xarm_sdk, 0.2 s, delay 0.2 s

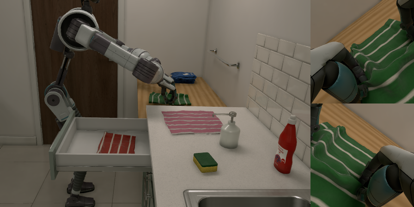R 656 -78 819, 3 -1 -100, 99 -15 3, 5, tips 22 48 151, 29 71 153, 6 75 154. L 699 106 819, 2 -7 -100, -92 38 -4, 3, tips 22 -48 151, 29 -71 153, 6 -73 153. Base. Camera 95 -2014 1503, 22 92 -33, 98 -22 5
right.set_servo_cartesian([656.3, -78.1, 819.4, 178.3, 0.1, 81.3])
right.set_gripper_position(34)
right.move_thumb(21.7, 47.9, 151.1)
right.move_index(29.4, 71.3, 153.2)
right.move_middle(5.7, 74.8, 153.5)
left.set_servo_cartesian([698.8, 106.4, 819.2, -177.8, -3.2, -112.6])
left.set_gripper_position(23)
left.move_thumb(21.9, -48.4, 150.6)
left.move_index(29.2, -70.7, 153.2)
left.move_middle(5.8, -73.3, 153.1)
base.move(0.0, 0.0, 0.0)

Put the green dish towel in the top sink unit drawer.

right.set_servo_cartesian([655.6, -78.6, 822.6, 178.6, 0.1, 81.3])
right.set_gripper_position(0)
right.move_thumb(22.6, 52.8, 150.1)
right.move_index(29.5, 66.3, 152.4)
right.move_middle(5.8, 72.0, 152.6)
left.set_servo_cartesian([697.6, 107.2, 821.9, -178.2, -3.2, -112.6])
left.set_gripper_position(0)
left.move_thumb(22.8, -52.3, 149.6)
left.move_index(29.2, -68.0, 152.2)
left.move_middle(5.8, -71.4, 153.2)
base.move(-0.1, 0.0, 0.0)
